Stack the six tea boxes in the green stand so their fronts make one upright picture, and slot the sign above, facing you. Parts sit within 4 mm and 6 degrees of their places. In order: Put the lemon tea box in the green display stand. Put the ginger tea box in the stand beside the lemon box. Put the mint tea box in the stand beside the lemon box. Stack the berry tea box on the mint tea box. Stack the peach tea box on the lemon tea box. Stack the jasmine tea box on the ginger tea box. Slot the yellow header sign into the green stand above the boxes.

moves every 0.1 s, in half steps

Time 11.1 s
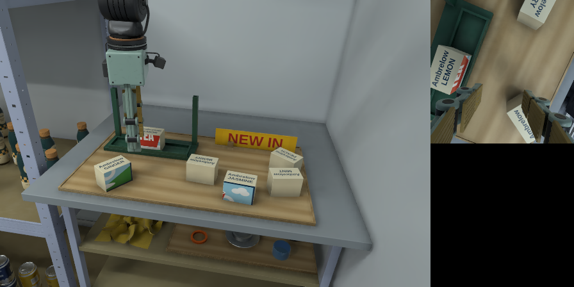C529 R449596433500600502514502401070e439427350

R489508408496478501500
R491506418496480501500
R491508432494482501500
R495504452494488501500
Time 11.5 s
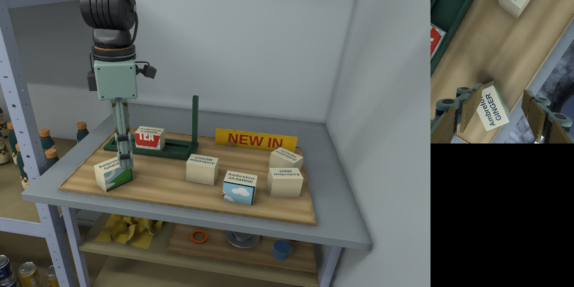C529 R447597415500600502529502404070e438419342

R498504468496492501500
R499502484
hold
R500500500
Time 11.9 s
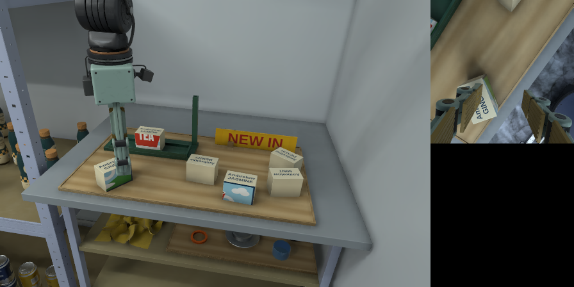C529 R447598411500600501532501405070e438418340

hold
R498500502
R495500505500492500500
R490500510500484500500
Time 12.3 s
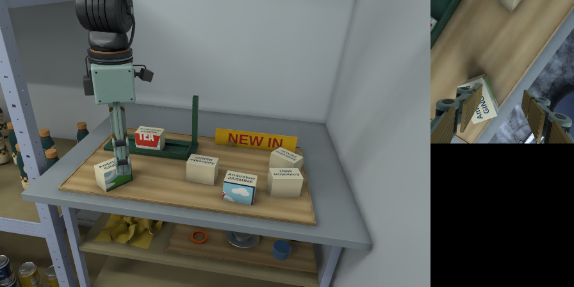C529 R446598411500600500534500406070e438419341

R483500516500474500500
R477502521500466500500
R472502524500460500500
R470502526500458500500
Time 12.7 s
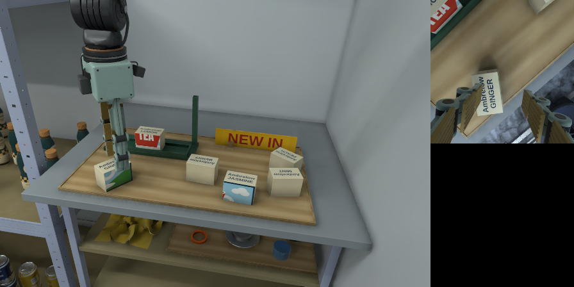C529 R442598415500600500552500415070e435420343

R476508523500462500500
R481514518500472500500
R488524512502484500500
R495534505502492502500
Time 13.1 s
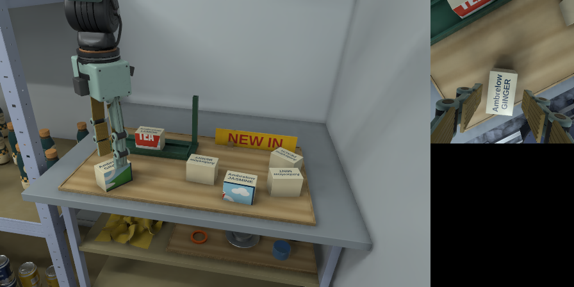C529 R437601419501600499572499431070e432423347

R500538500502496502500
R500534500
R500526500
R500518500500500500478
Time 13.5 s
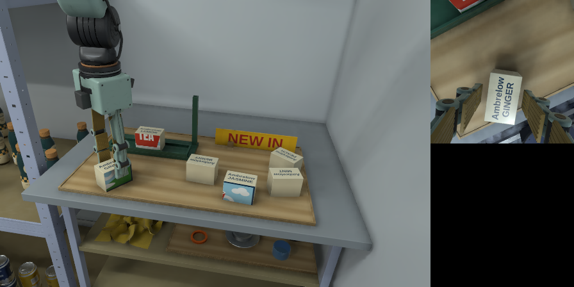C529 R437608419500600500574500432070e432427351

R500510500
hold
hold
hold
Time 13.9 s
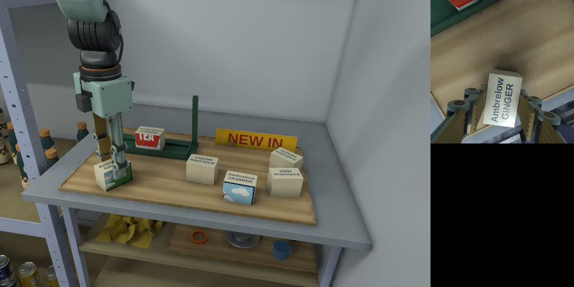C529 R437609419500600500574500432049e433428352

hold
R503486504500502500497
R508470509500506500496
R515448515500516500508
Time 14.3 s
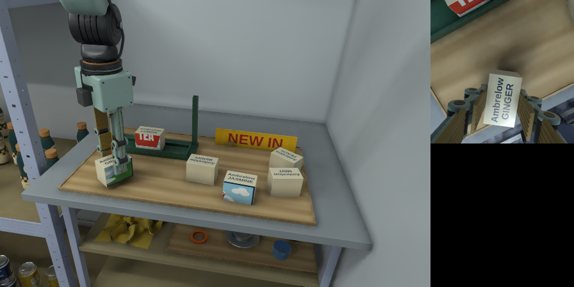C529 R438605421500600500571500430049e433427350

R525434526500526500500
R536424538500532500500
R544424551500536500500
R554438561498538500500
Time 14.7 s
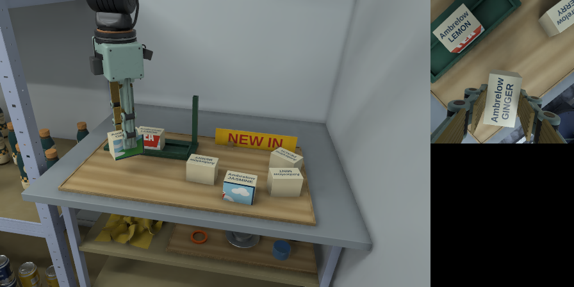C529 R445591428500600500555500416049e436422345

R562456568500538500500
R564478571500538498500
R564492571502538498500
R565500573504538497500
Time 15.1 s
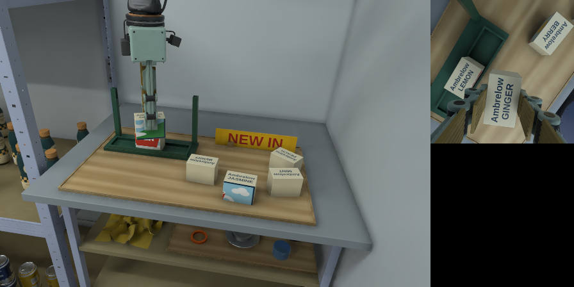C529 R460584444499600498526498403049e444429351

R564502569504538497500
R557506563504538497500
R547512554504538497500
R536524542504534497500
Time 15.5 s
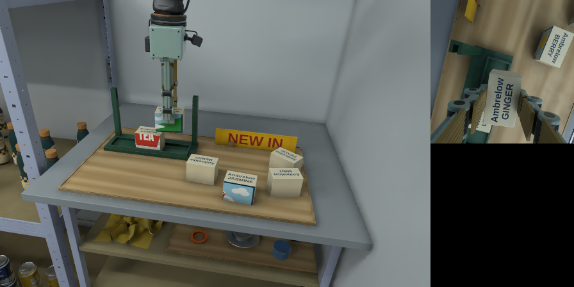C529 R470585456499600499501499400049e450438359

R528538531504528497500
R518556519504518497500
R508562509
R503552504502502500500
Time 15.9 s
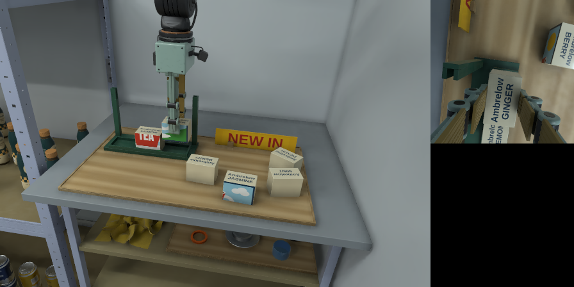C529 R475597461500600499487499401049e453446364

R500536500
R500518500
hold
hold
R498502500
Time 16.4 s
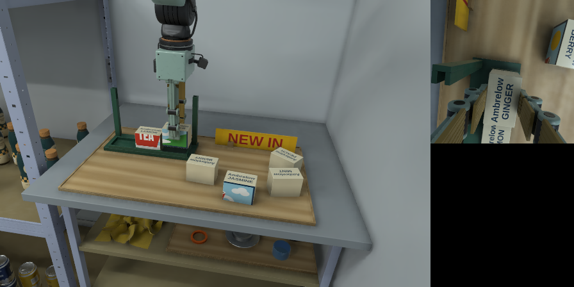C529 R475600461500600500486500401049e453448366

R496506501
R492508501
R492510500
R494514499
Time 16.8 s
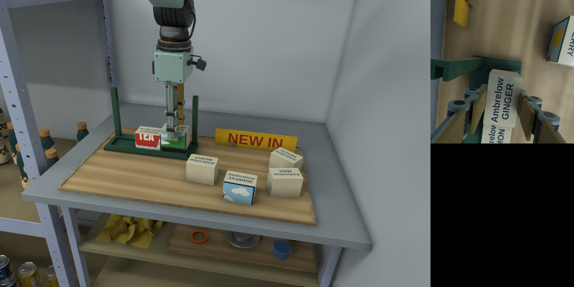C529 R473602461500600500486500401049e453449367

R498518500
R500518502
R500516500
R500512500
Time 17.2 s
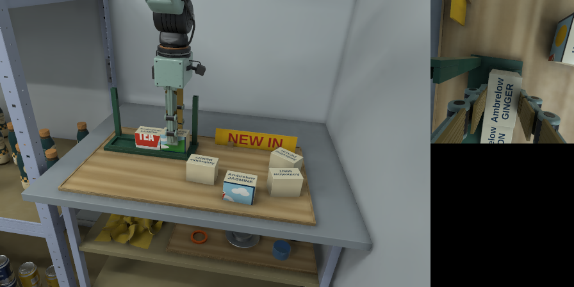C529 R473605461500600499486499401049e453451368

R500508500
hold
hold
hold
R500500500500500500521
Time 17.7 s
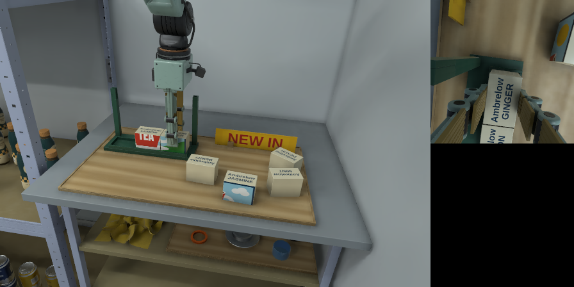C529 R473606461500600500486500401049e453452368

hold
hold
hold
hold
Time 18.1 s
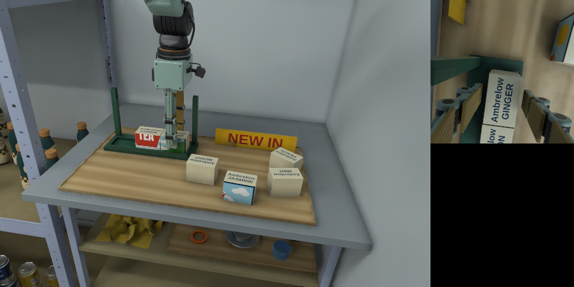C529 R473606461500600500486500401070e453452368

hold
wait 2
R500488500
R500472500
R500450500
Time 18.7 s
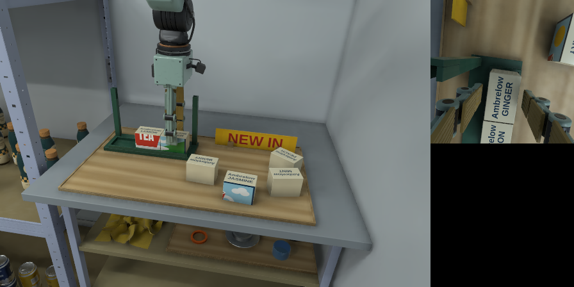C529 R473602461500600500486500401070e453450367

R500436500
R500422500
R500412500
R502412500
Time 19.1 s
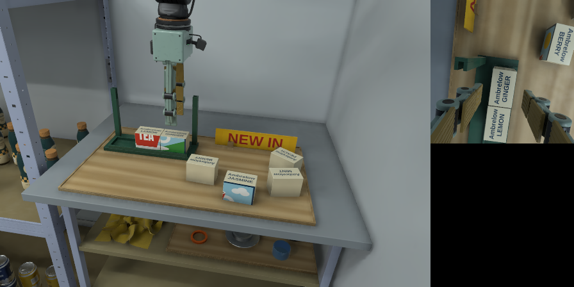C529 R473588461500600500486500401070e452442362

R507412497
R523420494498498500500
R539430489498496500500
R560448483498496500500
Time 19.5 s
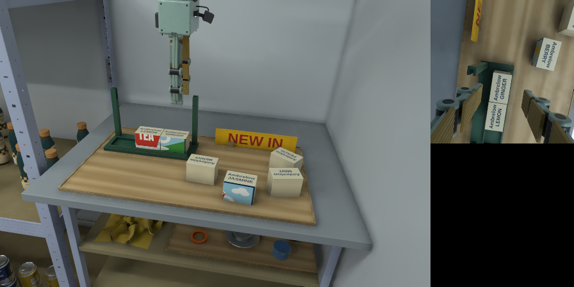C529 R479569459500600500488500401070e453435355

R576464473500496500500
R592490470500494500500
R600510469498492500500
R604524468498492500500
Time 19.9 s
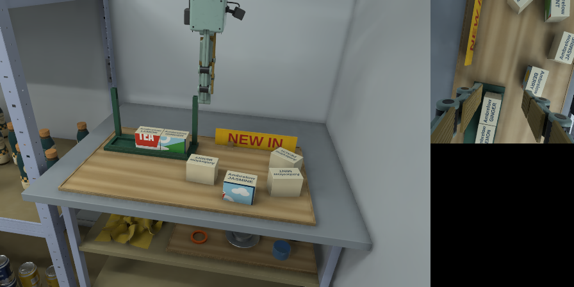C529 R499567453499600500493500400070e462434351

R602530467500492500500
R600536467500490498500
R596542470500490498500
R594548470500492498500
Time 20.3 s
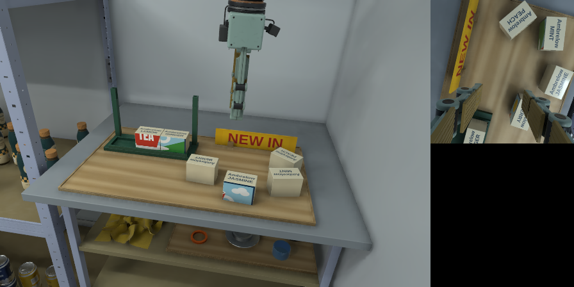C529 R520575446498600500500500400070e475437350

R594550468499492496500
R594550470501492496500
R592544470502494498500
R584538472500496498500
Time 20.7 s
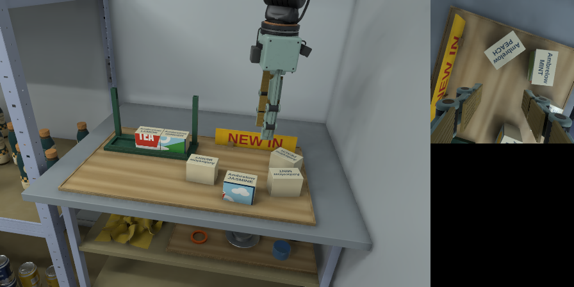C529 R540585439499600500505500400070e488444349

R573534478500496498500
R552524484501496496500
R536516487501498496500
R515508495
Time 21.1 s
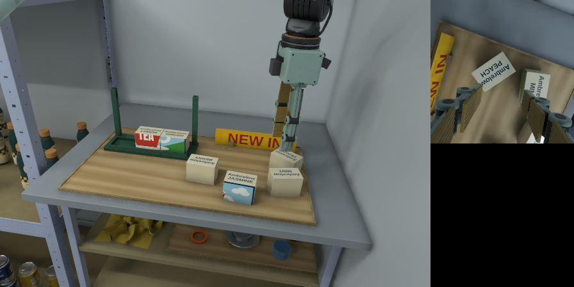C529 R550590436499600500507500400070e495448349

R506502499
hold
hold
R500502488
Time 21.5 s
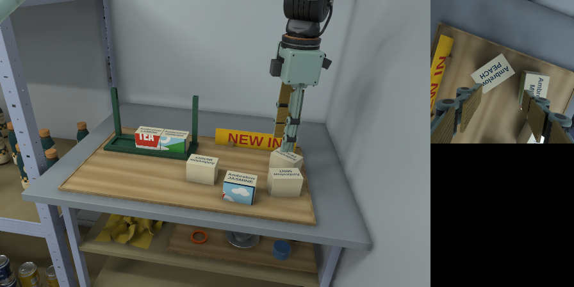C529 R551590436500600500507500400070e495448349

R501502473
R504508457
R504518444
R505532440
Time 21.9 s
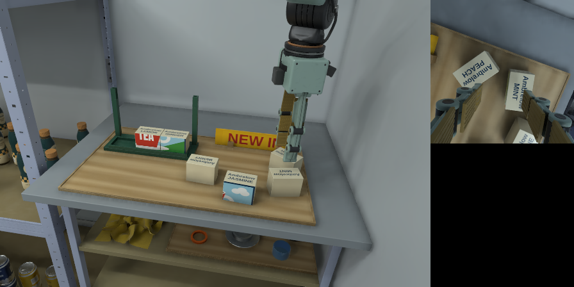C529 R551593427500600500507500400070e496444344

R502538447
R501546463
R502550479
R502548491
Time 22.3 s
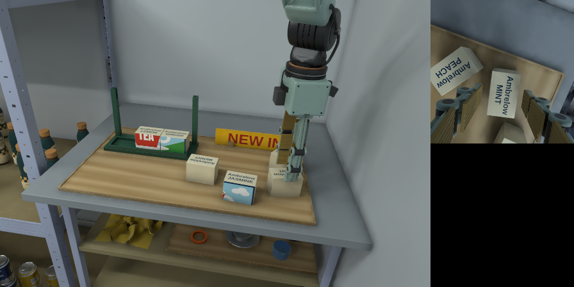C529 R552603419500600501507501400070e499444343

R502540498
R498528500
R498520500
R500510500
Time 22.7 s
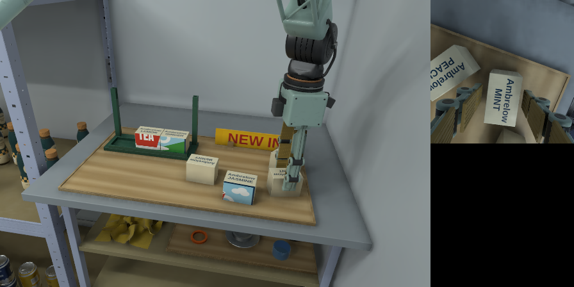C529 R551609418500600500507500400070e500448345

hold
hold
R500500500500500500478
hold
hold
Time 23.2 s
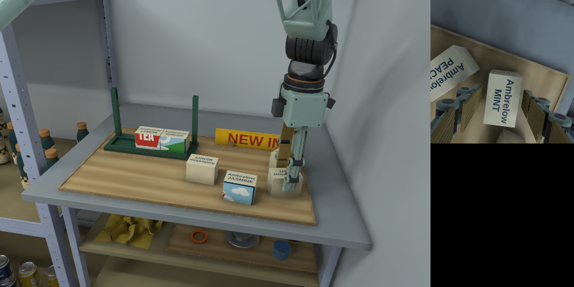C529 R552609418500600500507500400066e500448345

hold
hold
hold
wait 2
R500486500
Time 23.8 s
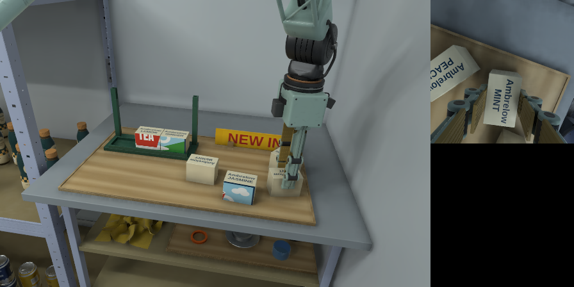C529 R552609418500600500507500400049e500448345

R498472500
R496450503500502500500
R491436504500508500500
R479424508500518500500
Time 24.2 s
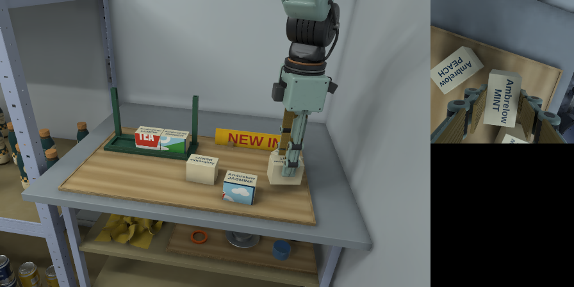C529 R550598419500600501503501400049e497442342

R466422513500528500500
R449438522498540502500
R434454527498552502500
R423474533498562500500
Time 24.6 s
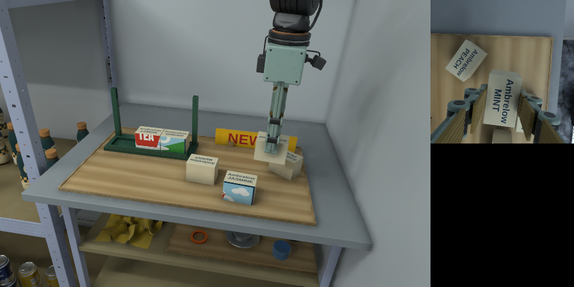C529 R538585424500600501470501405049e489435340

R415488532498568500500
R413498535500568502500
R413500535500568502500
R415500534500568502500
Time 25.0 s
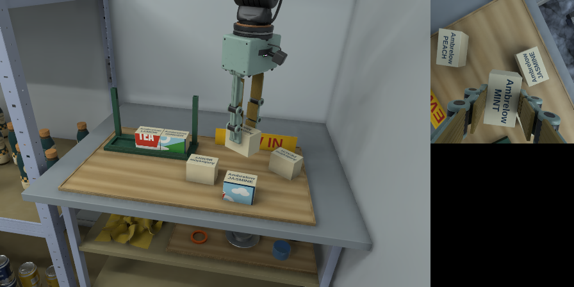C529 R520584431501600500427501432049e478432344

R415500534500568502500
R415500532500568502500
R413498535500568502500
R413500537500568502500
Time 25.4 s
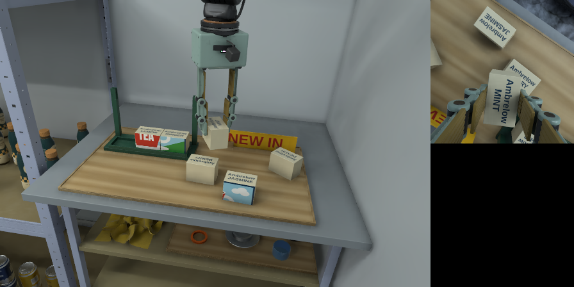C529 R501584439501600499403501476049e468432348

R415500534501568504500
R415500532503568504500
R415500532502566502500
R413500535500568502500
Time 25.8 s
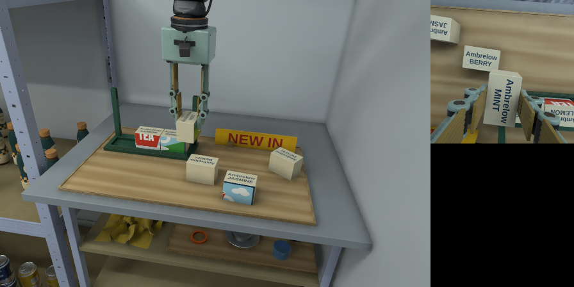C529 R483584446501600500404501527049e458433352

R415500534500568502500
R417502534500566502500
R413498535502568502500
R411502537502570502500
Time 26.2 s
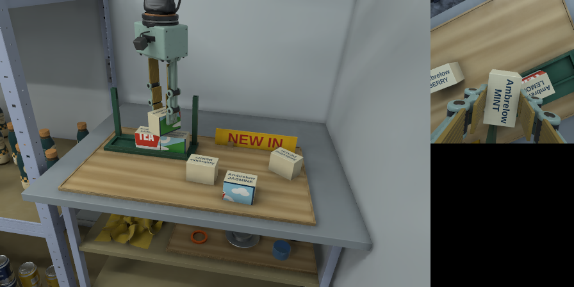C529 R464584454501600500429501571049e447435356

R411500535500570502500
R409500536501572504500
R411500535501570504500
R417500534502568502500
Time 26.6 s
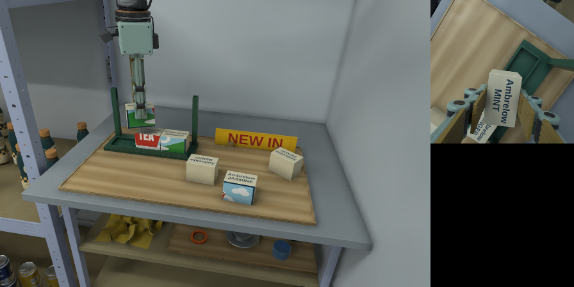C529 R447584460500600499469501595049e437438361

R424502531502560502500
R437504524502550502500
R454514517502538502500
R468530514500526502500
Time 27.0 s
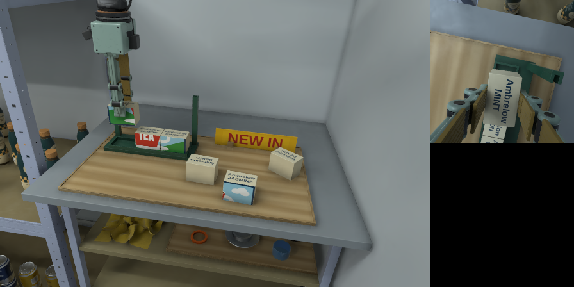C529 R433587466501600500510500600049e429442364

R483546507500514502500
R494560503
R500554498
R500544500502500502500
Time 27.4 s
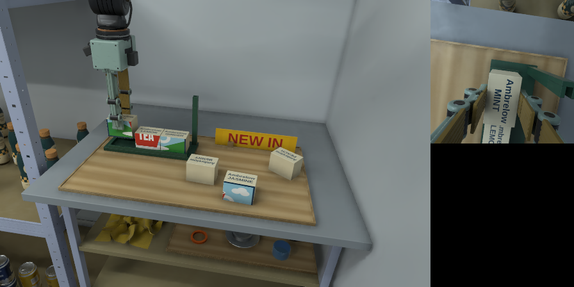C529 R431598467500600499514501599049e428448369

R500524500
R500508500
hold
hold
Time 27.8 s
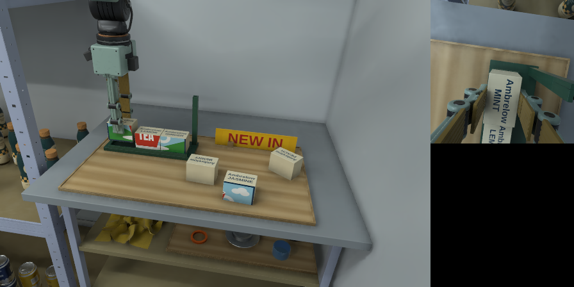C529 R431600467500600500514500599049e429449369

hold
R502502500
R504504499
R508506499
R510510498
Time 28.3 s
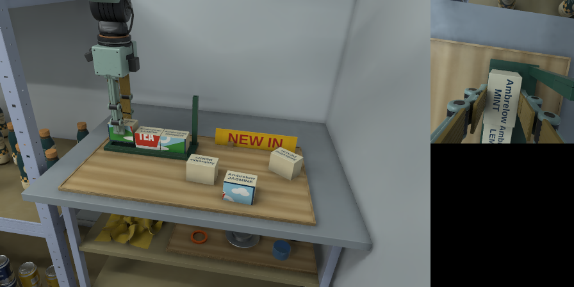C529 R432601467500600500514500599049e429449370

R506514499
R502518500
R500518500
R500516500
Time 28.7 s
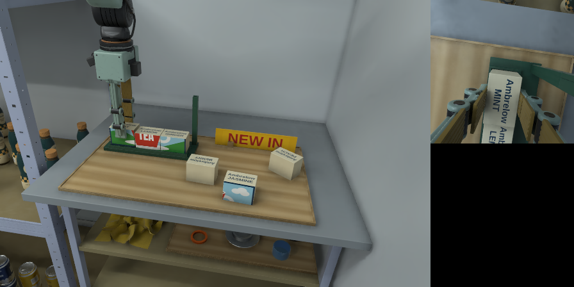C529 R433604466500600500514500599049e430451371

R500512500
R500506500
R500502500
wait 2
R500500500500500500521
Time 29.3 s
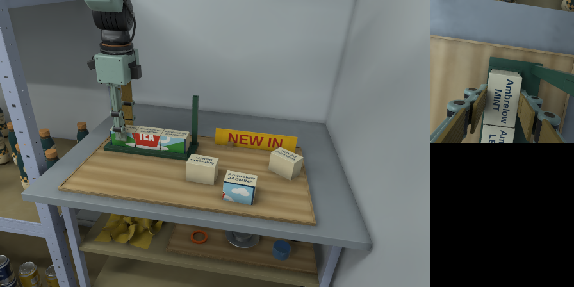C529 R433606466500600500514500599049e430452371

hold
hold
hold
hold
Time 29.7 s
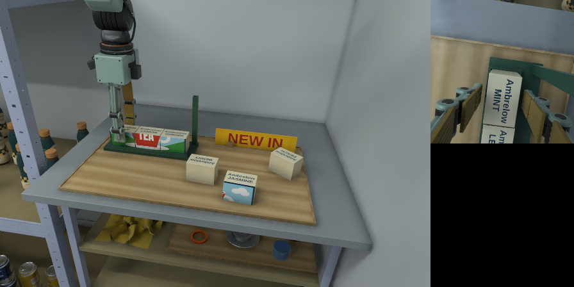C529 R433606466500600500514500599071e430452371

hold
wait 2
R500488500
R502474500
R509454494
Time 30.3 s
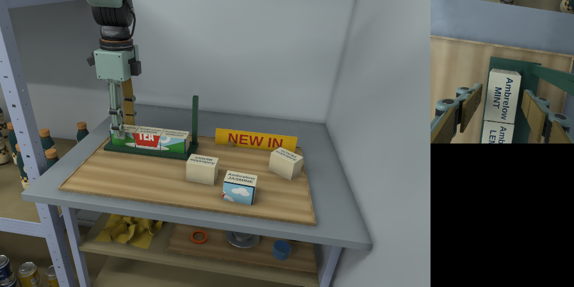C529 R433602466500600500514500599071e430450370

R518444488
R535436479500502500500
R550436472
R564452461498502500500
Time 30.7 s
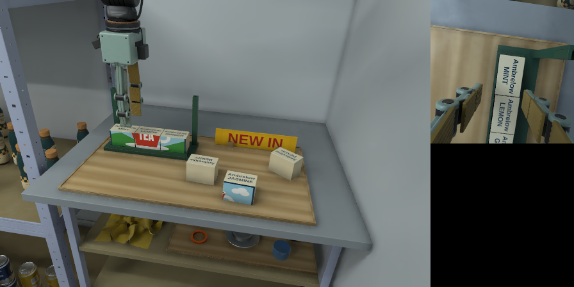C529 R442589461500600501515499599071e433441363

R577470455
R584488451498504500500
R588502449
R588512449498504498500
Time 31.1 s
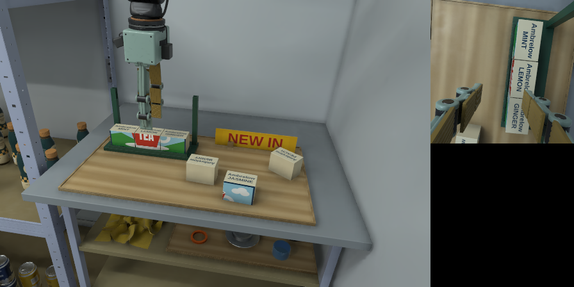C529 R457587452499600501517499599071e443434356

R588518449498504498500
R588522449498504498500
R590524448
R586524449498502498500
